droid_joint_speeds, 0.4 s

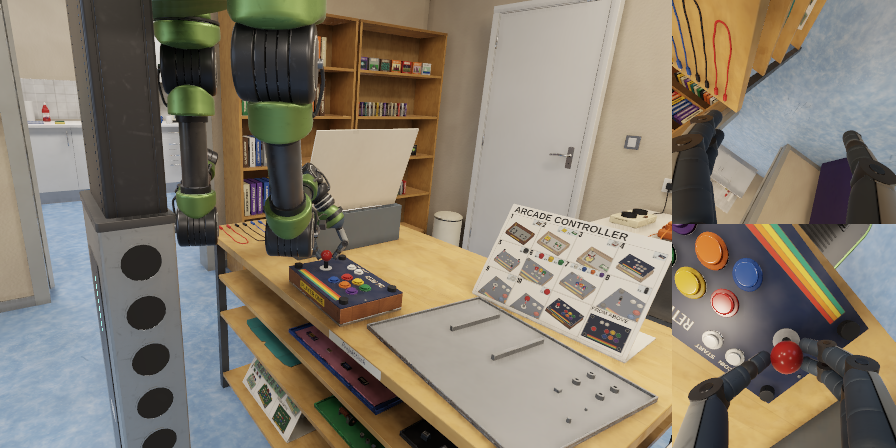R joints -54 23 82 -41 -105 -95, 440 153 904, 0 0 -100, -74 67 0, 30, tips 0 -22 144, 12 24 146, -12 24 147. L joints 69 -9 126 -30 -114 -46, 166 596 940, 16 53 -83, -85 -36 -39, 126, tips 0 75 145, 12 -74 147, -12 -74 147. Torso joints 665. Base. Camera -235 -837 1366, 55 78 -29, 82 -57 4

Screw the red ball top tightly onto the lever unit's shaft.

[0.15, -0.33, 0.48, 0.85, 1.08, -1.97, 0.75, 0.000, -0.004, 0.001, 0.000, 0.003, 0.001, 0.000, 0.000, 0.000, 0.00, 0.00, 0.00, 0.00, 0.00, 0.00, 0.00, 0.000, 0.000, 0.000, 0.000, 0.000, 0.000, 0.000, 0.000, 0.000, 0.000, 0.000, 0.000, 0.000]
